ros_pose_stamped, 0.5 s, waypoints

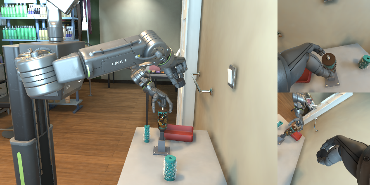R 586 -178 403, 40 25 -88, 18 92 34, 24, tips 13 21 104, 20 56 105, 5 59 105, -9 36 47, -18 35 43. L 513 92 205, 15 -49 -86, -96 -29 0, 63, tips 13 -2 105, 20 -77 105, 5 -78 105, -8 -34 55, -18 -33 50. Base. Camera 600 -982 573, -18 95 -25, 98 18 1
right_pose: {position: {x: 0.5862, y: -0.1775, z: 0.4028}, orientation: {x: 0.122, y: 0.963, z: 0.155, w: 0.186}}
right_gripper: {position: 0.0240}
right_thumb: {thumb_x: 0.0128, thumb_y: 0.0214, thumb_z: 0.1043}
right_index: {index_x: 0.0201, index_y: 0.0565, index_z: 0.1046}
right_middle: {middle_x: 0.0054, middle_y: 0.0595, middle_z: 0.1051}
right_ring: {ring_x: -0.0088, ring_y: 0.0363, ring_z: 0.0470}
right_little: {little_x: -0.0184, little_y: 0.0347, little_z: 0.0429}
left_pose: {position: {x: 0.5134, y: 0.0915, z: 0.2050}, orientation: {x: 0.774, y: -0.574, z: 0.213, w: 0.160}}
left_gripper: {position: 0.0632}
left_thumb: {thumb_x: 0.0127, thumb_y: -0.0016, thumb_z: 0.1046}
left_index: {index_x: 0.0198, index_y: -0.0774, index_z: 0.1050}
left_middle: {middle_x: 0.0053, middle_y: -0.0776, middle_z: 0.1053}
left_ring: {ring_x: -0.0084, ring_y: -0.0337, ring_z: 0.0554}
left_little: {little_x: -0.0181, little_y: -0.0329, little_z: 0.0500}
base: {forward: 0.0000, left: 0.0000, turn_left: 0.000}

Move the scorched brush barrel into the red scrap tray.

right_pose: {position: {x: 0.5863, y: -0.1769, z: 0.4030}, orientation: {x: 0.118, y: 0.964, z: 0.154, w: 0.183}}
right_gripper: {position: 0.0099}
right_thumb: {thumb_x: 0.0139, thumb_y: 0.0401, thumb_z: 0.0985}
right_index: {index_x: 0.0187, index_y: 0.0486, index_z: 0.1026}
right_middle: {middle_x: 0.0048, middle_y: 0.0485, middle_z: 0.1009}
right_ring: {ring_x: -0.0090, ring_y: 0.0357, ring_z: 0.0465}
right_little: {little_x: -0.0181, little_y: 0.0347, little_z: 0.0430}
left_pose: {position: {x: 0.5172, y: 0.0821, z: 0.1890}, orientation: {x: 0.774, y: -0.574, z: 0.213, w: 0.159}}
left_gripper: {position: 0.0331}
left_thumb: {thumb_x: 0.0128, thumb_y: -0.0143, thumb_z: 0.1046}
left_index: {index_x: 0.0197, index_y: -0.0625, index_z: 0.1050}
left_middle: {middle_x: 0.0052, middle_y: -0.0639, middle_z: 0.1053}
left_ring: {ring_x: -0.0085, ring_y: -0.0339, ring_z: 0.0547}
left_little: {little_x: -0.0174, little_y: -0.0331, little_z: 0.0500}
base: {forward: -0.0004, left: 0.0001, turn_left: 0.000}
